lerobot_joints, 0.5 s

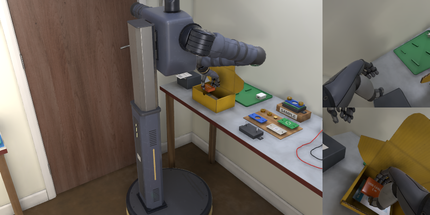R joints 70 2 -117 120 24 -92 123, 314 83 90, -2 10 -99, 99 14 0, 45, tips 15 16 124, 21 76 125, 4 76 125, -12 76 122, -28 90 109. L joints 74 90 -103 134 32 -47 78, 403 326 162, 2 -14 -99, -99 -14 0, 40, tips 15 -19 124, 21 -75 125, 4 -75 125, -12 -75 122, -27 -77 109. Torso joints 777. Base. Camera -636 -1386 911, 35 80 -48, 91 -42 -4
{"right_j1.pos": 70.1, "right_j2.pos": 2.2, "right_j3.pos": -116.7, "right_j4.pos": 119.9, "right_j5.pos": 23.9, "right_j6.pos": -92.4, "right_j7.pos": 123.1, "right_grip.pos": 47, "right_thumb_x.pos": 15.2, "right_thumb_y.pos": 15.7, "right_thumb_z.pos": 124.1, "right_index_x.pos": 21.1, "right_index_y.pos": 75.9, "right_index_z.pos": 124.9, "right_middle_x.pos": 3.7, "right_middle_y.pos": 76.0, "right_middle_z.pos": 124.6, "right_ring_x.pos": -12.0, "right_ring_y.pos": 75.6, "right_ring_z.pos": 122.0, "right_little_x.pos": -27.7, "right_little_y.pos": 90.2, "right_little_z.pos": 108.9, "left_j1.pos": 73.8, "left_j2.pos": 89.9, "left_j3.pos": -102.8, "left_j4.pos": 134.3, "left_j5.pos": 32.5, "left_j6.pos": -47.5, "left_j7.pos": 78.5, "left_grip.pos": 42, "left_thumb_x.pos": 15.3, "left_thumb_y.pos": -19.4, "left_thumb_z.pos": 124.1, "left_index_x.pos": 21.1, "left_index_y.pos": -74.6, "left_index_z.pos": 125.1, "left_middle_x.pos": 4.3, "left_middle_y.pos": -74.7, "left_middle_z.pos": 124.9, "left_ring_x.pos": -12.2, "left_ring_y.pos": -75.5, "left_ring_z.pos": 121.9, "left_little_x.pos": -27.3, "left_little_y.pos": -76.6, "left_little_z.pos": 109.0, "t1.pos": 777.4, "forward.pos": 0.0, "left.pos": 0.0, "turn_left.pos": 0.0}

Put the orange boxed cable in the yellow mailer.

{"right_j1.pos": 61.1, "right_j2.pos": 4.8, "right_j3.pos": -116.9, "right_j4.pos": 113.4, "right_j5.pos": 14.9, "right_j6.pos": -89.2, "right_j7.pos": 118.3, "right_grip.pos": 32, "right_thumb_x.pos": 15.3, "right_thumb_y.pos": 27.1, "right_thumb_z.pos": 122.4, "right_index_x.pos": 21.0, "right_index_y.pos": 70.3, "right_index_z.pos": 124.1, "right_middle_x.pos": 3.8, "right_middle_y.pos": 73.6, "right_middle_z.pos": 124.5, "right_ring_x.pos": -12.5, "right_ring_y.pos": 72.8, "right_ring_z.pos": 121.2, "right_little_x.pos": -27.6, "right_little_y.pos": 90.3, "right_little_z.pos": 109.0, "left_j1.pos": 73.9, "left_j2.pos": 90.0, "left_j3.pos": -102.7, "left_j4.pos": 134.3, "left_j5.pos": 32.8, "left_j6.pos": -47.5, "left_j7.pos": 78.2, "left_grip.pos": 42, "left_thumb_x.pos": 15.4, "left_thumb_y.pos": -19.0, "left_thumb_z.pos": 124.2, "left_index_x.pos": 21.1, "left_index_y.pos": -74.6, "left_index_z.pos": 125.1, "left_middle_x.pos": 4.4, "left_middle_y.pos": -74.7, "left_middle_z.pos": 124.9, "left_ring_x.pos": -12.2, "left_ring_y.pos": -75.3, "left_ring_z.pos": 121.9, "left_little_x.pos": -27.2, "left_little_y.pos": -76.8, "left_little_z.pos": 109.0, "t1.pos": 776.3, "forward.pos": 0.0, "left.pos": 0.0, "turn_left.pos": 0.0}
